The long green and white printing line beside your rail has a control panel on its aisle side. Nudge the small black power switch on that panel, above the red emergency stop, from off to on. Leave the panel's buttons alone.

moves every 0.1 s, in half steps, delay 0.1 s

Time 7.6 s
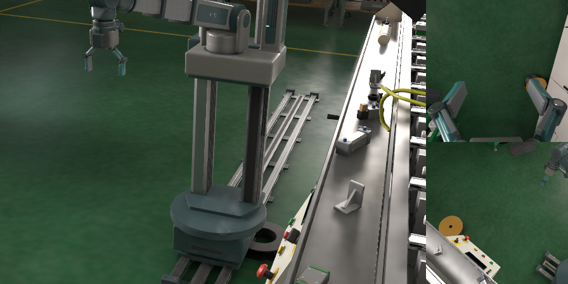C523 R426633678500600500595500470096e438581699

hold
R509504491500502498500
R521512476501504494493
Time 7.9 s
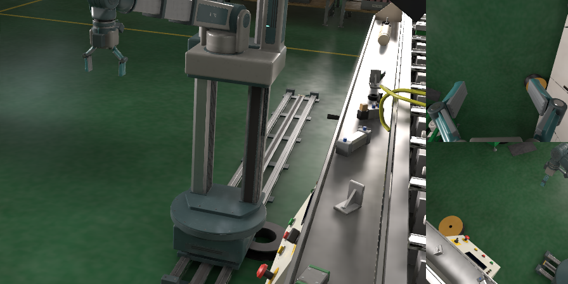C523 R426633678500600500595500470096e439581699

R543524449500508486500
R562534425502512480492
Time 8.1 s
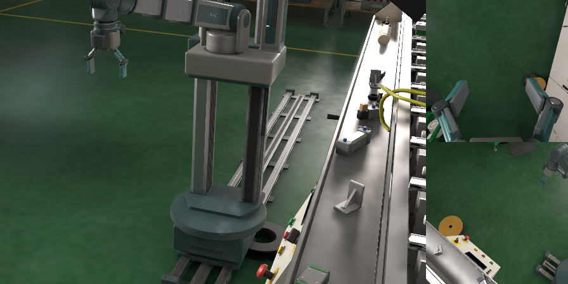C523 R429634674503600500595497468089e440583695

R577542409503514474500
R584544404503516472494
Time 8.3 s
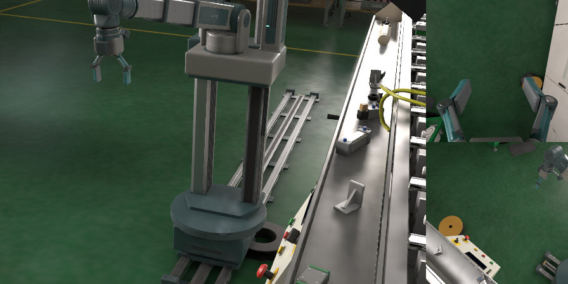C523 R436638667511599501593490464083e441586688

R584544402501516472500
R586546402501516472495
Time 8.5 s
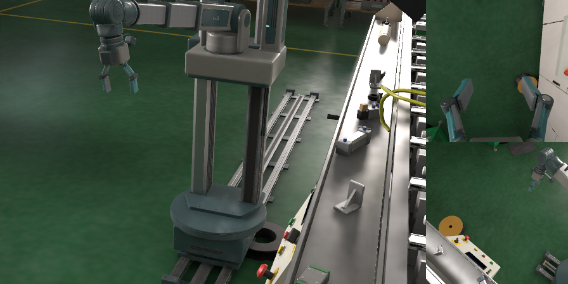C523 R441641660517599501591485461078e442588684

R586546402501516472500
R586546402503516472495
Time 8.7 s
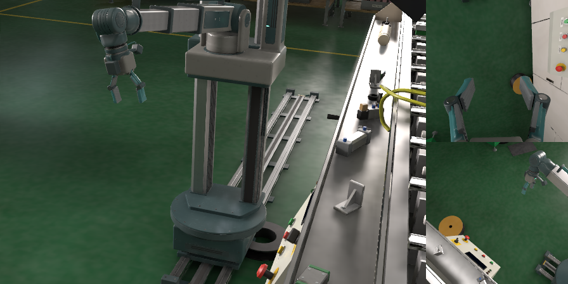C523 R449645652525597501587478456074e444592676

R586544402501518472500
R586546404501518472495
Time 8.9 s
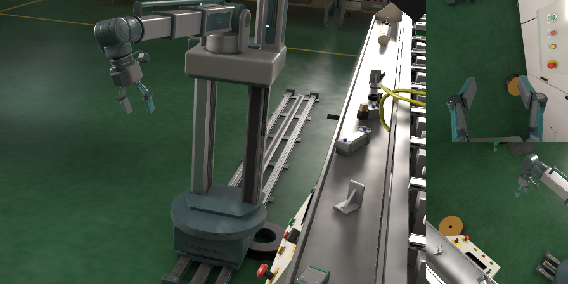C523 R456649643533594500583471452069e447597668

R588546404501516472500
R588546404501516472495
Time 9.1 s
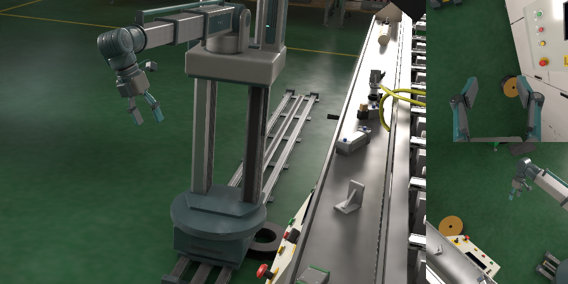C523 R466654633543590498576463446064e451604657

R588544404503516472500
R588546406503518472495
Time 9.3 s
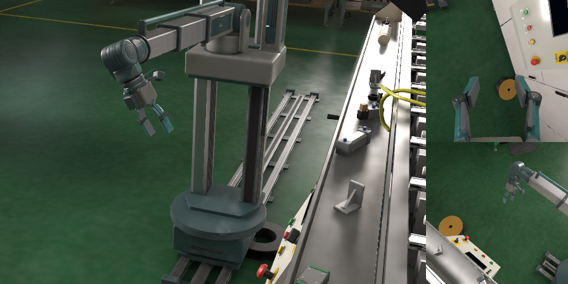C523 R474658625550587497570458442059e454610650

R588546406501518472500
R589546408501516472495
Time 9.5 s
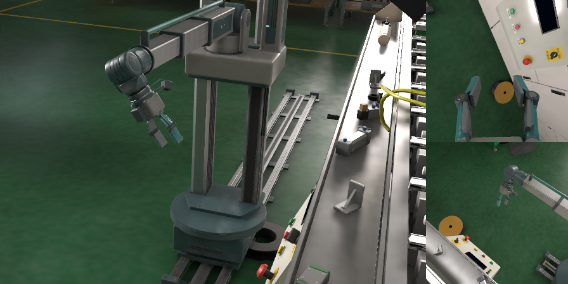C523 R480661619555583496565454439054e455612646

R589546408501516472500
R591546408501516472495
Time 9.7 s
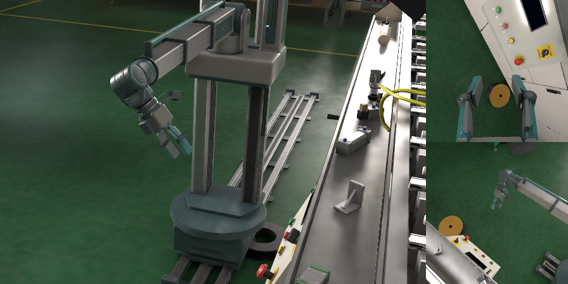C523 R487665610562578493558449436049e459618640

R591546410501518472500
R593546411501518472495
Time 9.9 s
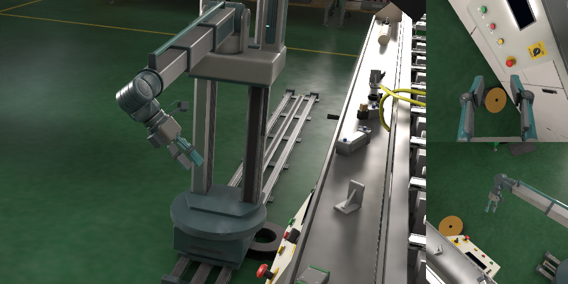C523 R497670600569571490548444432044e465628630

R593546413501518472500
R595548413501516472500
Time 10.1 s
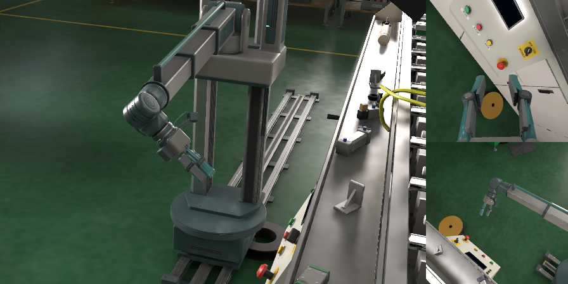C523 R504673595573567487542442430039e467631628

R597548415501516472500
R598550419501516472500
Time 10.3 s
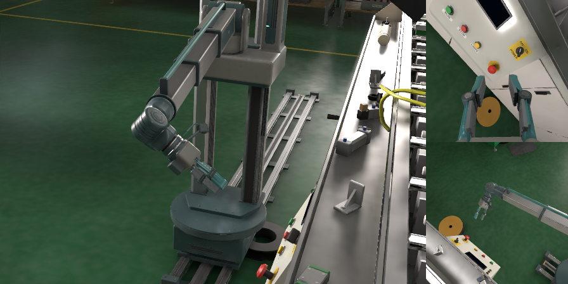C523 R512677587578561484533439428039e472638622

R602550425501518472500
R603550428503518472500
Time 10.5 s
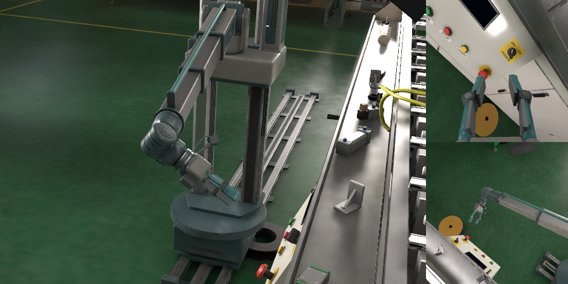C523 R521681580582554481524437426039e477645617

R594544442501516476500
R578536457502512480500
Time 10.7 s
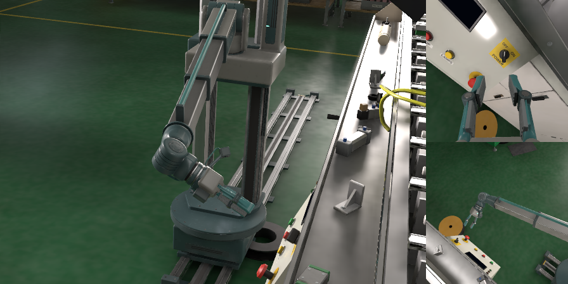C523 R530686574585547477515436425039e484653613

R552524476500508486500
R525512489
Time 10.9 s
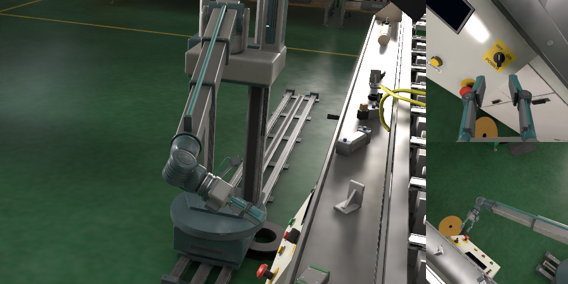C523 R537689571587542474509436424039e489659610

hold
hold
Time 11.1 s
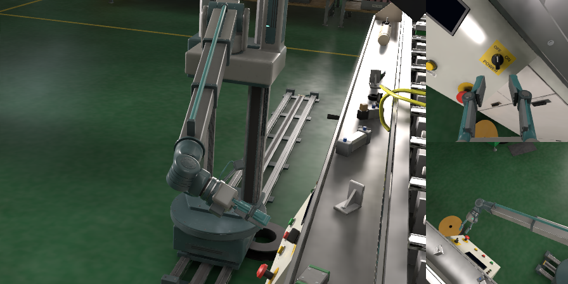C523 R538690570587540473507436424039e492662609

R506500499500500500495
R528506495
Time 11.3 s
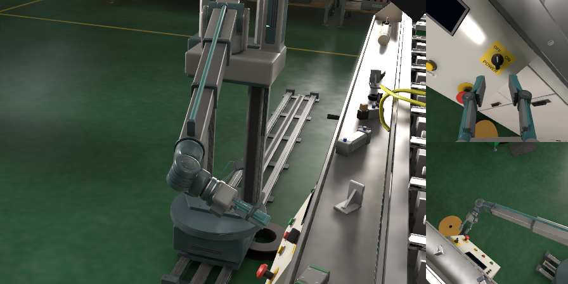C523 R538690570587540473506436424039e492662609

R553514490498502500489
R575524484
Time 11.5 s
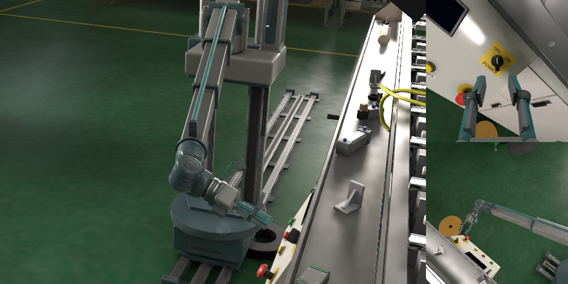C523 R541690569588540473506436424033e493662609

R578530479498502500496
R568526481
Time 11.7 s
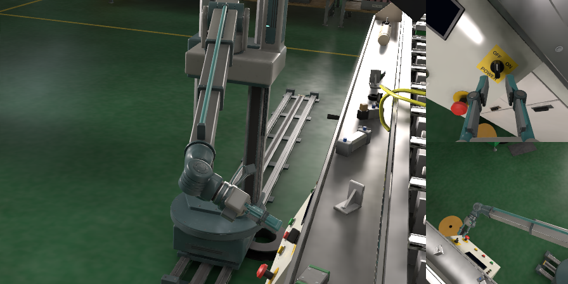C523 R548692568587540472506435424027e499664609

R551522484
R529512491
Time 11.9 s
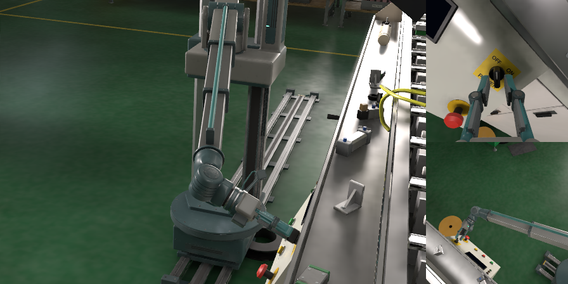C523 R555695566587540472506435424024e506667606

R514508497500500500476
R504502500502500500500
